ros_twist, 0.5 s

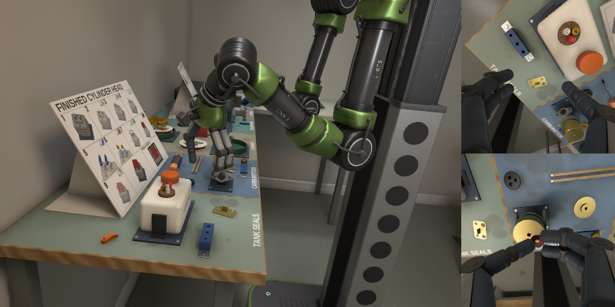R 395 56 143, 0 0 -100, 1 -100 0, 6, tips 0 -13 129, 12 11 130, -12 11 131. L 409 304 160, -1 -1 -100, 78 -63 0, 68, tips 0 43 145, 12 -42 147, -12 -42 147. Base. Camera 331 958 426, 3 -94 -34, -99 -7 9

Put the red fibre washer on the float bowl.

right_twist: {linear: {x: -0.007, y: 0.009, z: -0.003}, angular: {x: 0.00, y: 0.00, z: 0.00}}
right_gripper: {position: 0.000}
right_thumb: {thumb_x: 0.000, thumb_y: 0.000, thumb_z: 0.000}
right_index: {index_x: 0.000, index_y: 0.002, index_z: 0.002}
right_middle: {middle_x: 0.000, middle_y: 0.000, middle_z: 0.000}
left_twist: {linear: {x: 0.000, y: 0.000, z: 0.000}, angular: {x: 0.00, y: 0.00, z: 0.00}}
left_gripper: {position: 0.069}
left_thumb: {thumb_x: 0.000, thumb_y: 0.000, thumb_z: 0.000}
left_index: {index_x: 0.000, index_y: 0.000, index_z: 0.000}
left_middle: {middle_x: 0.000, middle_y: 0.000, middle_z: 0.000}
cmd_vel: {linear: {x: 0.000, y: 0.000}, angular: {z: 0.000}}
